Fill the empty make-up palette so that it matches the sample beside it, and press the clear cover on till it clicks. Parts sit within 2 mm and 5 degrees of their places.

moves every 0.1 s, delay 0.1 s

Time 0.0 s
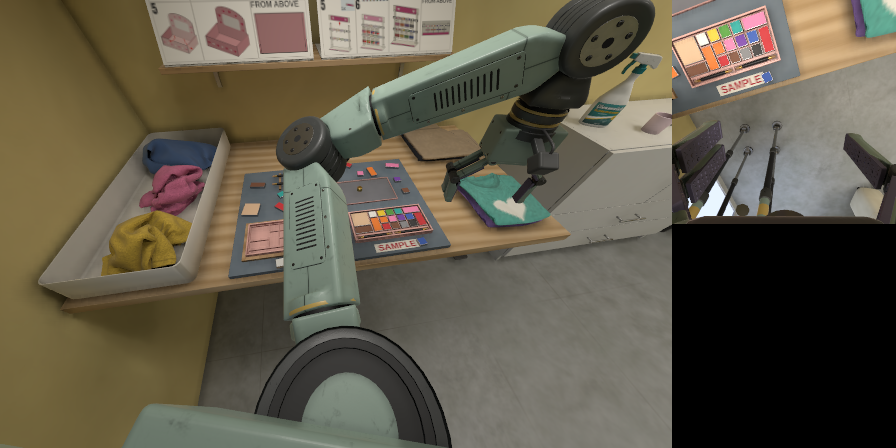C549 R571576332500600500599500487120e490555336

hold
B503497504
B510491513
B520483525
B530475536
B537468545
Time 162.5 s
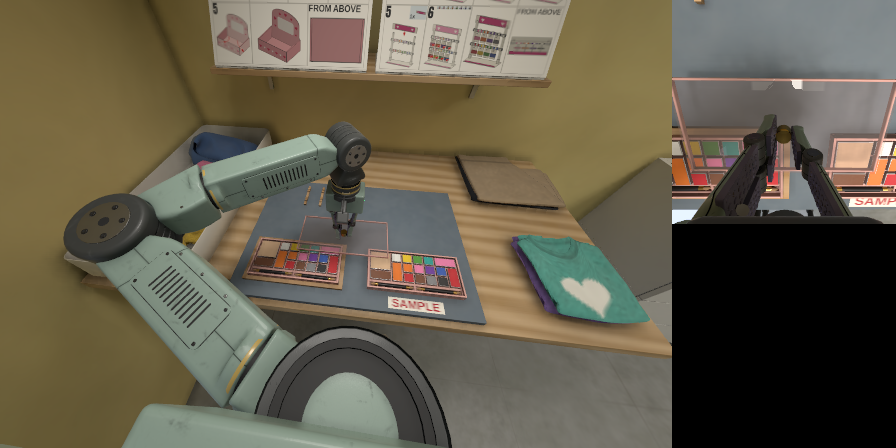C549 R502618344501600500599499488016e428564299

R446500475
R454500478
R463501483
R471502487
R482502492
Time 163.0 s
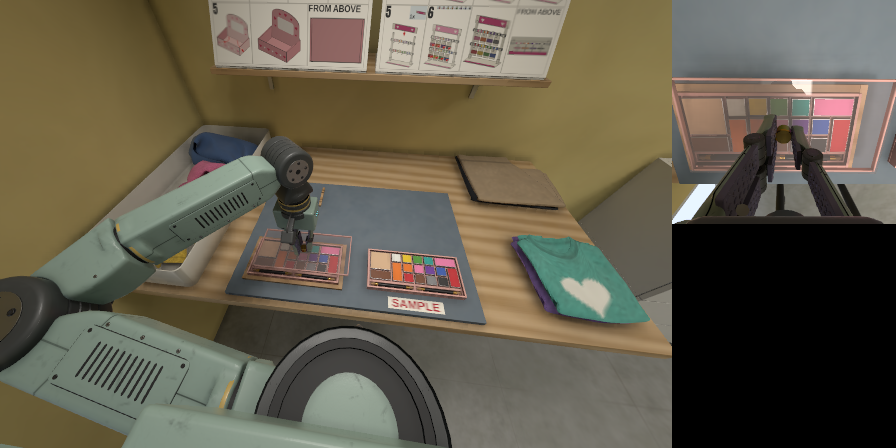C549 R478618333500600500599500488016e415568270

R490503495
R495503498
R498503500
hold
R501501500
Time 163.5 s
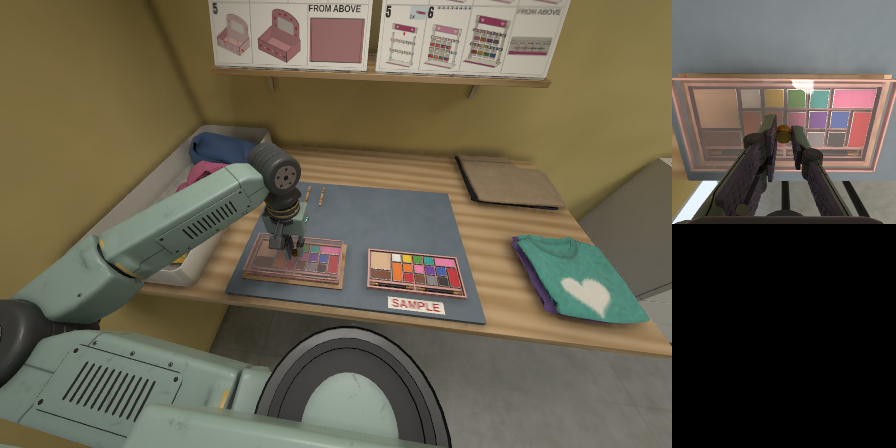C549 R474620331500600500599500488016e413570264

hold
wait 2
R500500499
R500501497
R500503498
R500503499
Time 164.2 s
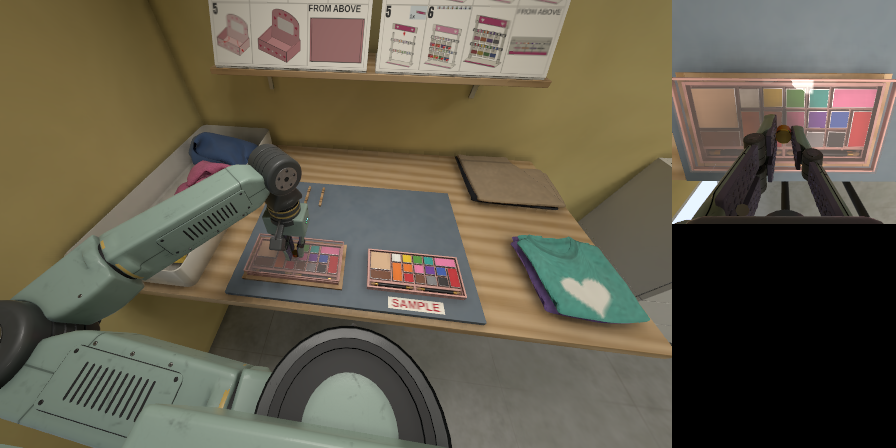C549 R474620330500600500599500488016e413570264

R500503500
R500504500
R500504500
R501504500
R500505500
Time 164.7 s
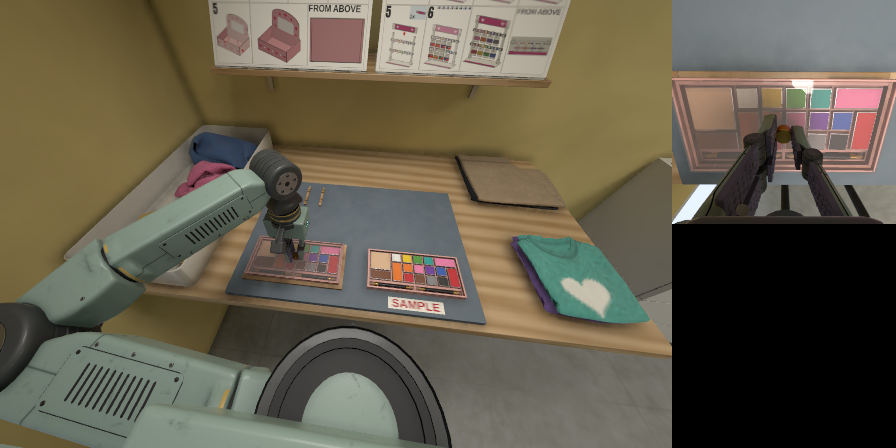C549 R474622330500600500599500488016e413571264

R500506500
R500507500
R500508500
R500508500
hold
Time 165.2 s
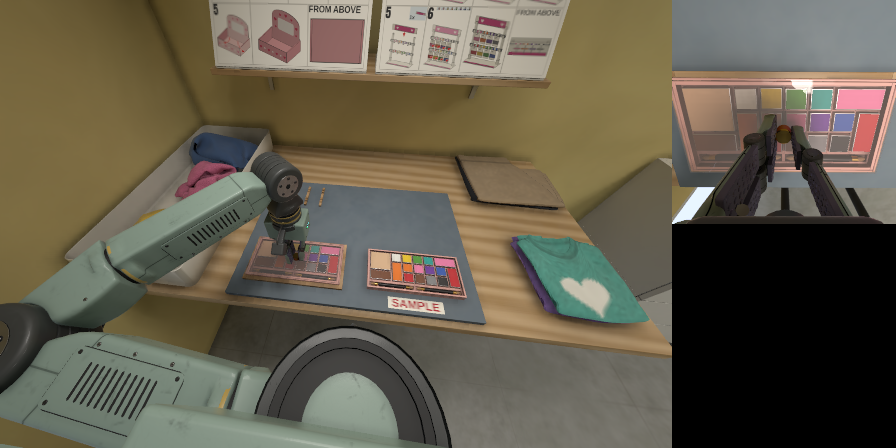C549 R474623330500600500599500488016e413572264

hold
R500504500
R500500500
R500498500
R500497500
hold
R500497500
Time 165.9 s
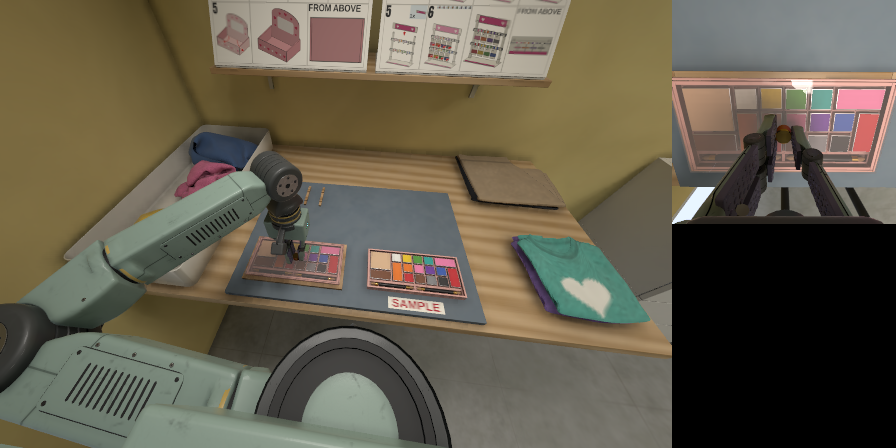C549 R474623330500600500599500488016e413571264

hold
hold
hold
R500500500
R500501500
R500501500
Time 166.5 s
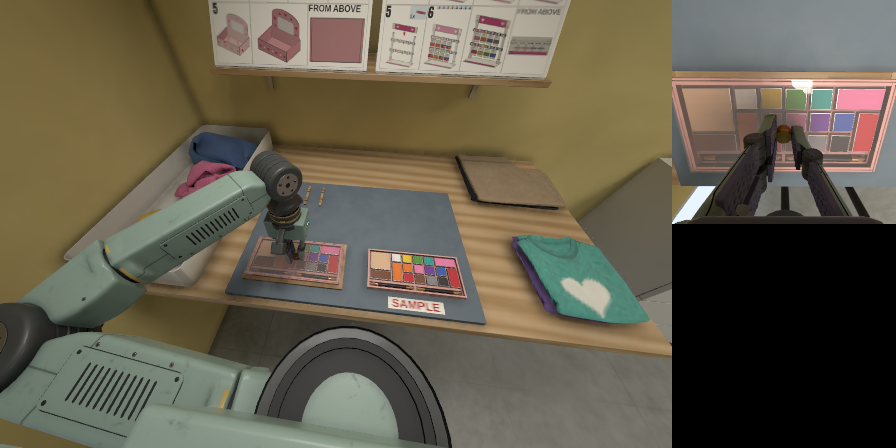C549 R474623330500600500599500488016e413572264

R500500500500500500518
hold
hold
hold
hold
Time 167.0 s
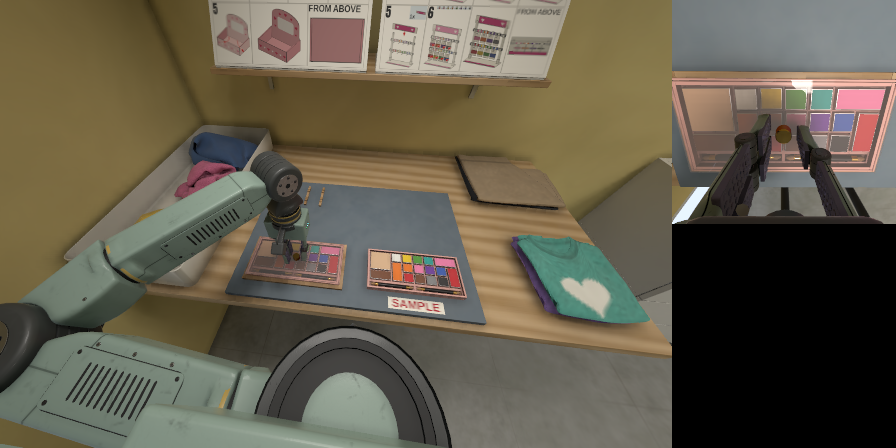C549 R474623330500600500599500488034e413572264

hold
R500499500500500500526
R500493500
R500484500
R500471499
R500460499
